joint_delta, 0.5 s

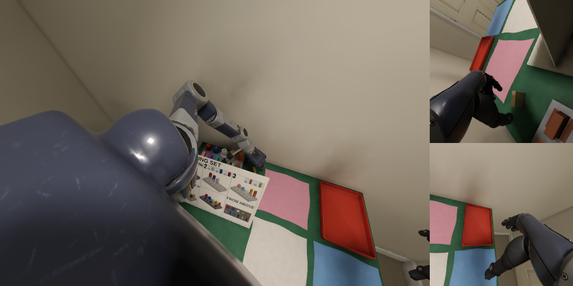R joints 59 57 -62 119 44 -98 34, 461 -239 376, 0 0 -100, 100 0 0, 96, tips 15 -12 123, 21 106 124, 4 106 125, -13 107 122, -28 104 102. L joints 48 77 -137 67 -13 27 49, 501 228 84, 30 1 -96, -7 100 -1, 36, tips 15 -12 125, 15 -82 126, 6 -44 74, -10 -41 66, -21 -39 59. Torso joints 725. Base. Head 52 52. Camera 80 59 799, 38 48 -79, 79 -62 0

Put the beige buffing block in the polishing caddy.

L485512487502517480546501t499499500i500500500m500500500r500500500l500500499 B500500500
